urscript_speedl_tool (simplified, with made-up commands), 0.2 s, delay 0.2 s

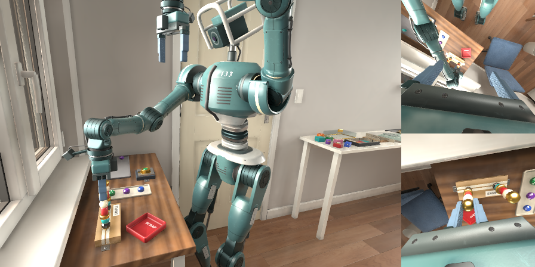R -290 370 604, -1 100 -2, -42 1 91, 24. L -91 -48 716, 0 100 0, 66 0 -75, 110. Base. Camera 1287, 1 26 97, 100 -4 0

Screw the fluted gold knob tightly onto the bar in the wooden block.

right: speedl(in_tool([0.001, 0.001, 0.023, 0.00, 0.00, 0.00]), a=5)
right: rq_move(255)
left: speedl(in_tool([0.000, 0.000, 0.000, 0.00, 0.00, 0.00]), a=5)
left: rq_move(0)
set_base([0.000, 0.000, 0.00])
